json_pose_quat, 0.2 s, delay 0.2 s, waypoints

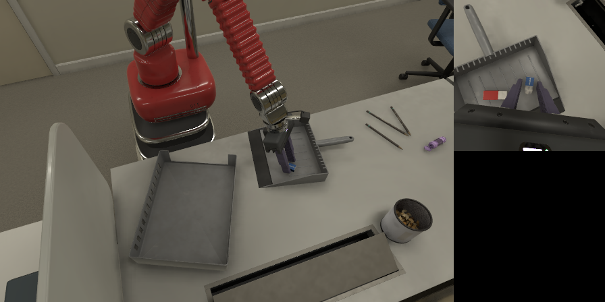R 548 318 23, 25 25 -93, 71 -70 0, 40. Camera 992 -29 791, -58 18 -79, 32 95 -2
{"arm": {"position": [0.548, 0.318, 0.023], "rotation": [0.069, -0.908, -0.378, -0.167], "gripper": 0.040}}

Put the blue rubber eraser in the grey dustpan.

{"arm": {"position": [0.545, 0.317, 0.039], "rotation": [0.069, -0.907, -0.380, -0.166], "gripper": 0.086}}
